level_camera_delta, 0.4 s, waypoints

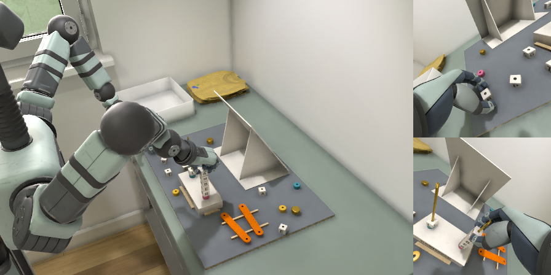R -60 724 858, -7 96 26, 94 -2 34, 17, tips 13 23 105, 21 52 106, 5 54 105, -9 34 54. L -228 844 1131, 17 95 -25, -85 1 -53, 33, tips 13 -17 104, 20 -62 105, 6 -62 106, -9 -34 55. Base. Camera 1629, -4 58 81, 100 7 0

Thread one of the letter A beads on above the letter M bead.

R501501500500500500498t500501500i500500500m500499500r500500501 L500500500500500500492t500496500i500505500m500506499r500500500 B500500500
